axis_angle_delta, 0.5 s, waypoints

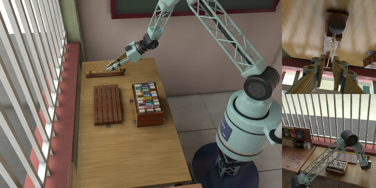R 790 -544 68, 82 0 -58, 0 100 0, 21. Base. Camera 798 876 1156, -12 -71 -69, -99 14 2

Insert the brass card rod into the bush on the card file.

position: 0.0 0.1 -2.5; rotation: 0.16 -0.68 0.72 0.5; gripper: 2.1
base: 0.0 0.0 0.0
